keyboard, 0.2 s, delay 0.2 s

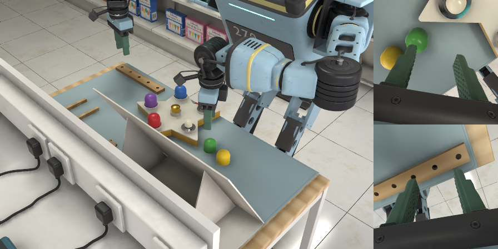R -232 689 1292, 0 100 -1, -52 1 85, 47. L 57 714 915, -1 100 0, 22 0 97, 50. Base. Camera 809, -1 62 78, 100 1 0

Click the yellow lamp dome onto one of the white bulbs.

L> d11 f7 s24 q2
